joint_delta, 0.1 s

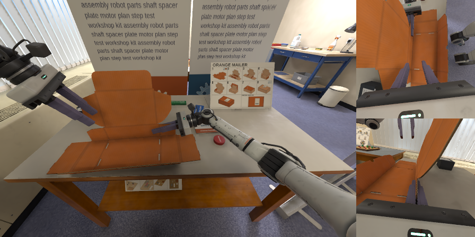R joints 50 28 -44 66 -60 62 -77, 596 -27 842, 15 96 -24, 99 -15 0, 2. L joints 85 38 -51 79 -88 102 -49, 557 181 989, 15 -41 -90, -99 -3 -16, 44. Torso joints 242. Base. Head -15 36. Camera 153 -23 1226, 78 -21 -59, -26 -96 0

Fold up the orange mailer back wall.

R498497500492501504492498 L485541495484503520487540
